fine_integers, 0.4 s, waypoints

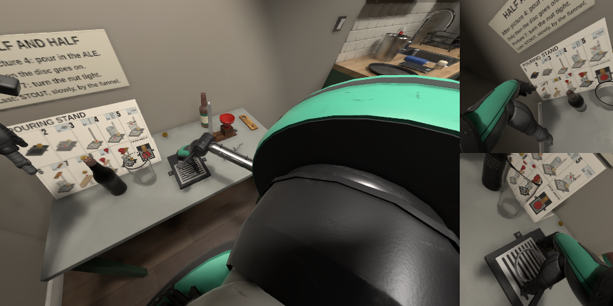R 470 -278 51, 0 -1 -100, 99 10 0, 96, tips 15 -9 124, 21 100 126, 4 103 125, -12 104 122, -28 103 103. L 584 63 331, 0 0 -100, -100 0 0, 96, tips 15 12 123, 21 -106 124, 4 -106 125, -13 -107 122, -28 -104 102. Base. Head -50 47. Camera 73 -61 626, 40 -53 -75, -77 -64 4
47028,-27814,5095,21009,23241,-81,9600,1495,-926,12374,2127,10049,12591,392,10328,12549,-1245,10359,12189,-2819,10270,10322,58415,6260,33071,22210,-22199,-52,9600,1510,1199,12309,2107,-10568,12422,400,-10623,12529,-1250,-10688,12155,-2811,-10443,10218,0,0,0,-8781,8183

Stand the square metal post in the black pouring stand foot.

47034,-27821,6826,21009,23259,-92,9568,1472,-804,12431,2144,10361,12474,398,10365,12548,-1236,10331,12182,-2780,10304,10297,58398,6272,33058,22215,-22199,-1,9600,1510,1199,12309,2107,-10568,12422,400,-10623,12529,-1250,-10688,12155,-2811,-10443,10218,-1,0,0,-8765,8165
